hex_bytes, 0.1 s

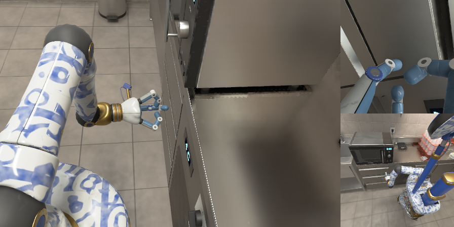R 35 718 612, 95 13 29, 30 -63 -71, 10, tips 0 0 147, 17 10 109, -16 9 109. Camera 965, 6 77 63, 100 -8 0

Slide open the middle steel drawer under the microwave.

7DA7E1808800800800EEA800800800800800800800800800
